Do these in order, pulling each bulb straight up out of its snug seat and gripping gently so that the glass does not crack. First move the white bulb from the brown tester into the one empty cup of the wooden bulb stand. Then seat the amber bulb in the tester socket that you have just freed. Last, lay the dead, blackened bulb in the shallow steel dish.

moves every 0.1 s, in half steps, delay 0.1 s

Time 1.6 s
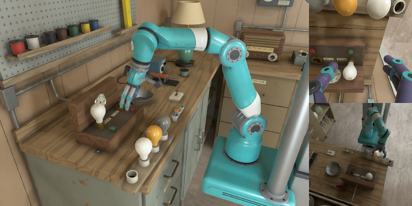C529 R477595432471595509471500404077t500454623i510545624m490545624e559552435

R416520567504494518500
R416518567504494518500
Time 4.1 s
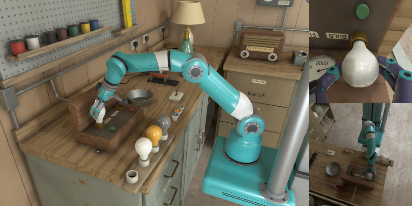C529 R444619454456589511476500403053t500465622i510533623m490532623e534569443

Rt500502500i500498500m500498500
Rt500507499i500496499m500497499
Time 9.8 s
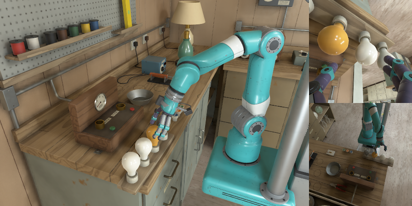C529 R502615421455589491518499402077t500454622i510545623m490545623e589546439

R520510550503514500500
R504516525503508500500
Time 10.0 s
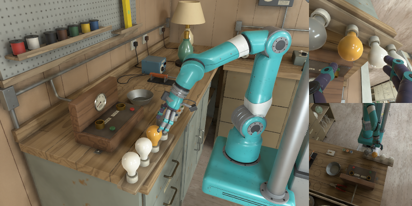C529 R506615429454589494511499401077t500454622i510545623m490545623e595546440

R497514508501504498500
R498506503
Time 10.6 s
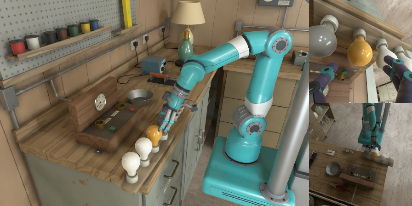C529 R506618433455589497507500400077t500454622i510545623m490545623e594546440

R478542499i500494500m500495500
R474552498t500502500i500495500m500495500
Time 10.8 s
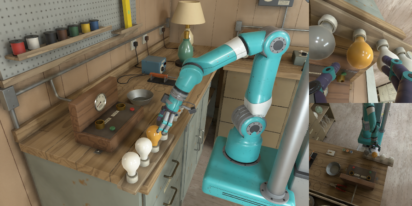C529 R505620433455589497507500400070t500458622i510542623m490542623e592546439

R474548498m500496500
R481534499t500501500m500497500
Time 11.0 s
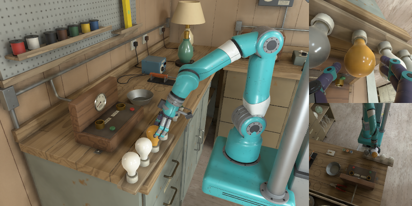C529 R502627432455589497507500400064t500460622i510538623m490539623e587546439

R493516500t500502500
Ri500497500m500497500
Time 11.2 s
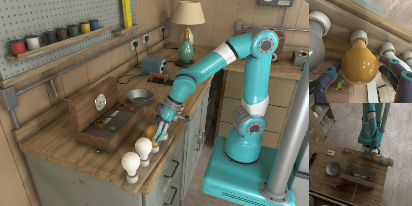C529 R500630432455589497507500400063t500460622i510537623m490538623e583546439

Ri500500501m500499500
R500500500t500502500i500498500m500497500
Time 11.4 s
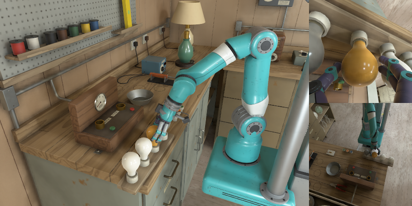C529 R500630432455589497507500400061t500461622i510536623m490537623e583546439

Rt500503500i500496500m500496500
Rt500504500i500495500m500495500
Rt500505500i500495500m500495500
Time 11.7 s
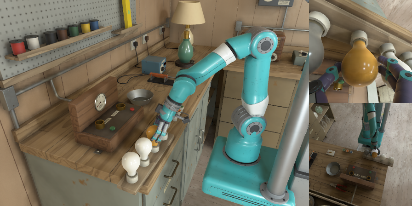C529 R500630432455589497507500400057t500463622i510535623m490535623e583546439

Rt500505500i500495500m500495500
Rt500499500i500495500m500499500
Rt500503500i500498500m500498500
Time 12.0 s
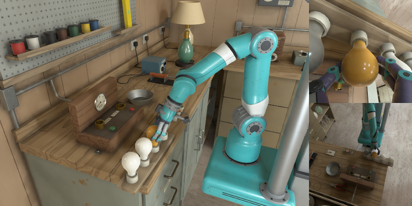C529 R500630432455589497507500400052t500465622i510532623m490532623e583546439

Rt500508499i500496499m500496499
Rt500509499m500495499
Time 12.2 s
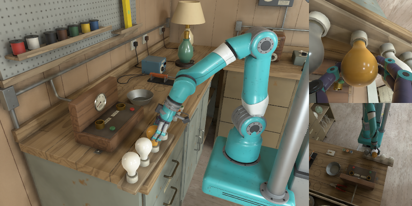C529 R500630432455589497507500400053t500464622i510531623m490532623e583546439

R500498500t500509499i500495499m500494499
R500488500i500494499
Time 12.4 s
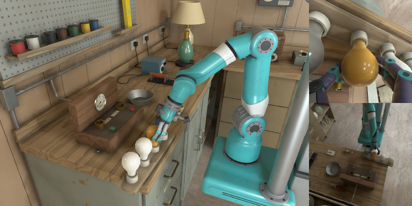C529 R500630432455589497507500400051t500466622i510531623m490531623e583546439

R500474500
R500450500
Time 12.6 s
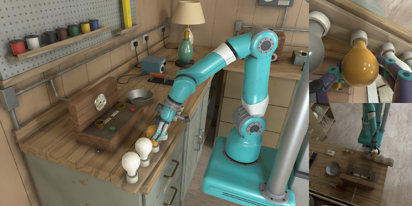C529 R500630432455589497507500400051t500466622i510531623m490531623e583546439

R495430504
R474424511500504500500
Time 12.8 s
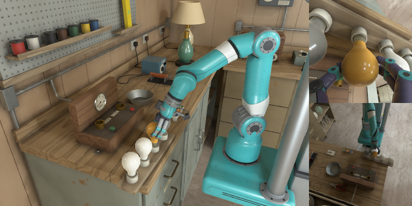C529 R500625432455589497507500400050t500466622i510531623m490531623e585546439

R449432519500508500500
R423454527500512500500
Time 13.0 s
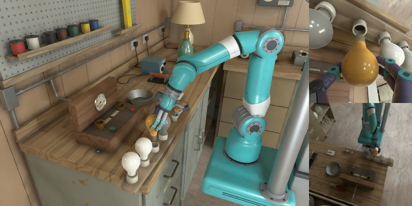C529 R498616433455589497507500400050t500466622i510531623m490531623e587546439

R407472535500516500500
R400482538500516500500
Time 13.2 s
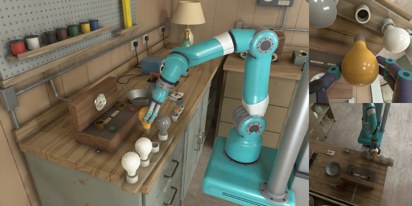C529 R491611436455589499502500400050t500466622i510531623m490531623e581546439

R397484538502516501500
R397484538500518503500
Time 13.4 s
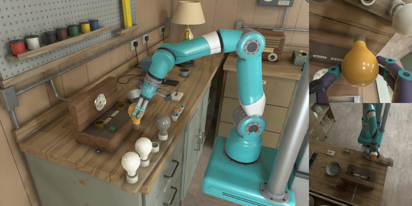C529 R481609440456590501497500400050t500466622i510531623m490531623e571548439

R399484540500518503500
R397484538500516503500
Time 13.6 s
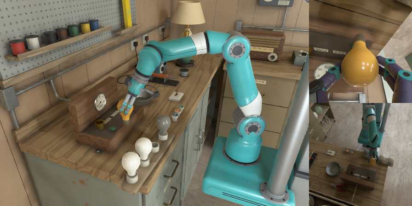C529 R470607444456590504491500400050t500466622i510531623m490531623e561551440

R397486538500516503500
R407496535500516503500
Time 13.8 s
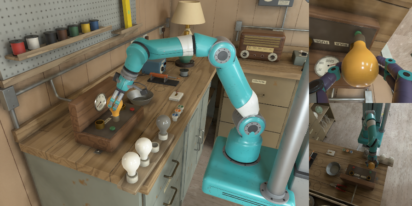C529 R460606448456590507485500401050t500466622i510531623m490531623e551556441

R423506530502514501500
R451518519
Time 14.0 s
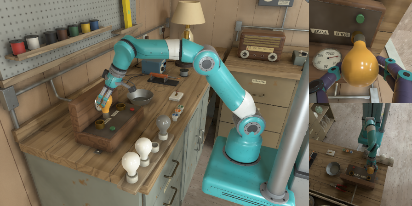C529 R450605452456590509479500402050t500466622i510531623m490531623e540564442

R478524506
R494514501
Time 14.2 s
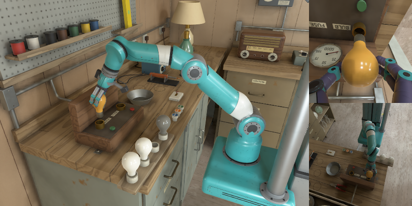C529 R444607454457590511476500403050t500466622i510531623m490531623e533571443

R500504500
hold
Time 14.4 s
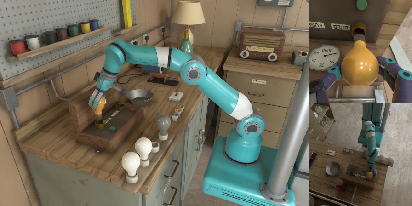C529 R444609454457589511476500403050t500466622i510531623m490531623e533571443

R500500500499500502500
hold
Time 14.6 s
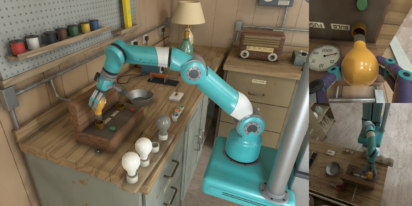C529 R444609454456589511476500403050t500466622i510531623m490531623e533571443

hold
R499508502
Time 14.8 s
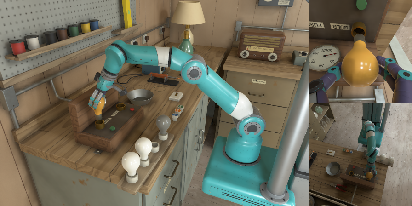C529 R444609454456589511476500403050t500466622i510531623m490531623e533570443

R500520503
R500528503
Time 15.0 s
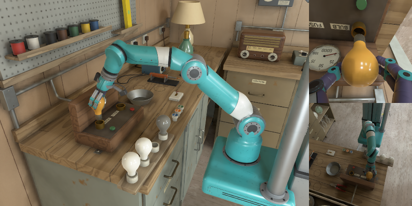C529 R443609454456589511476500403050t500466622i510531623m490531623e533570443

R500530500
R500530500
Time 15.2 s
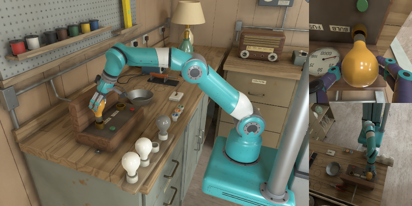C529 R443611454456589511476500403050t500466622i510531623m490531623e534570443

R500528500
R502522501
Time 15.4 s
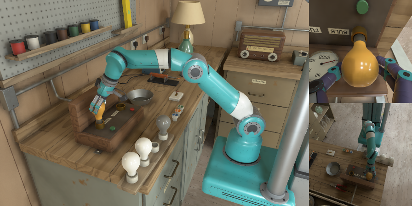C529 R443615454456589511476500403050t500466622i510531623m490531623e534569443

R500516500
hold
